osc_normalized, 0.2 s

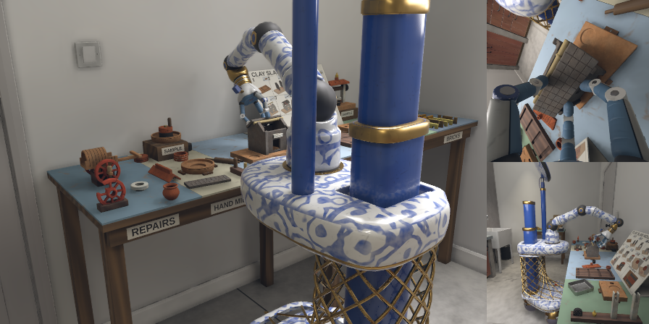R 490 -170 114, -64 0 -77, 77 1 -64, 50, tips 0 -43 147, 24 16 148, -23 15 147. Base. Camera -738 807 442, 77 -56 -29, -59 -80 -3

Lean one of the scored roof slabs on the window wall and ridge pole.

[0.000, 0.000, 0.000, 0.000, 0.000, 0.000, 0.53, 0.000, 0.012, -0.002, -0.017, -0.030, -0.015, 0.020, -0.020, -0.007, 0.000, 0.000, 0.000]
